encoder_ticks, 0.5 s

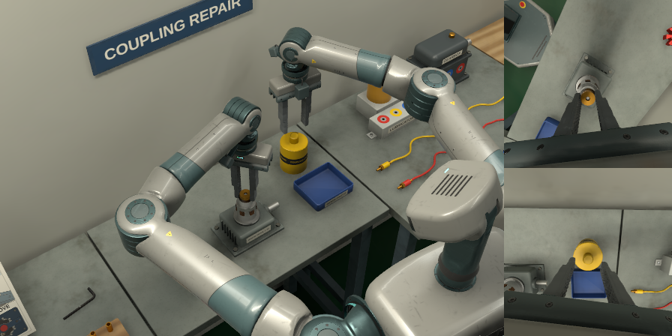R joints 96 12 -88 53 -88 96 -139, 774 -105 160, 0 0 -100, 0 -100 0, 54. L joints 94 28 -87 95 93 -95 -157, 629 118 144, 0 0 -100, 70 71 0, 29. Torso joints 680. Base. Camera -372 579 1394, 62 -30 -72, -46 -89 -3
3135,2190,1047,2655,1049,3137,468,54,3118,2370,1063,3132,3111,969,260,29,680,0,0,2048

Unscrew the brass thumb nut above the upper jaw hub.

3136,2190,1047,2655,1049,3137,468,54,3124,2368,1054,3129,3117,973,576,0,679,0,0,2048
